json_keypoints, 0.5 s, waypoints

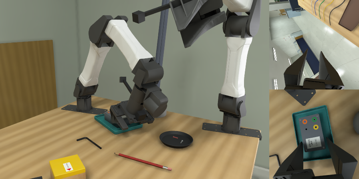R 162 -86 830, -26 -37 -89, -79 61 -2, 75. L 449 158 1152, 82 31 -49, -57 27 -78, 40. Camera 952 222 1178, -91 -30 -27, -32 95 2
{"right": {"points": [193.6, -41.7, 936.4, 199.8, -115.0, 830.4, 124.3, -57.4, 828.8]}, "left": {"points": [351.5, 120.5, 1210.8, 432.3, 166.0, 1128.9, 466.4, 149.7, 1175.5]}}

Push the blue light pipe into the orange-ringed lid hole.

{"right": {"points": [190.9, -45.1, 992.8, 204.1, -103.5, 878.5, 129.3, -44.9, 879.4]}, "left": {"points": [351.8, 120.3, 1210.8, 432.6, 165.8, 1129.0, 466.7, 149.5, 1175.5]}}
